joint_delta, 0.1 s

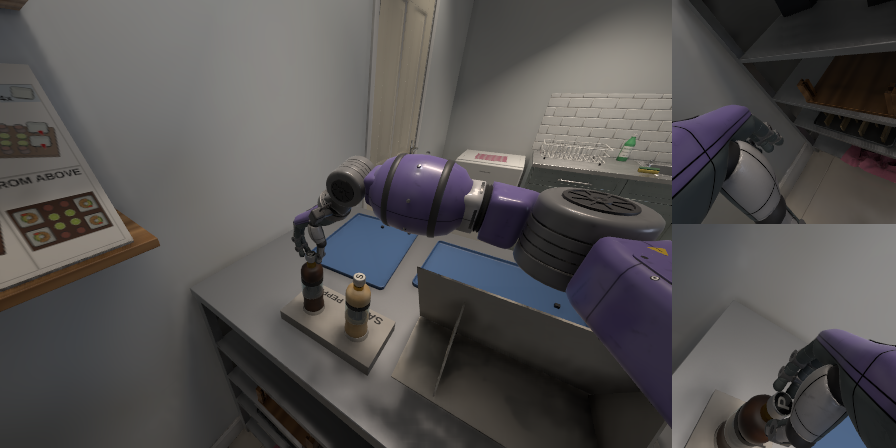R joints 106 24 -90 77 81 -56 17, 593 2 1101, 1 -1 -100, 76 64 0, 31, tips 15 24 124, 24 69 126, 6 70 125, -10 40 66. L joints -7 5 -7 91 -22 -37 40, 303 199 654, 0 -1 -100, -96 -30 0, 96, tips 15 12 123, 21 -106 124, 4 -106 125, -13 -107 122. Torso joints 508. Base. Head -6 29. Camera 130 -9 1430, 87 -9 -48, -10 -100 0

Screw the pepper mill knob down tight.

R459472574376669454123499t500500500i500500500m500500500r500500500 Lt500500500i500500500m500500500 B500500500 E500500
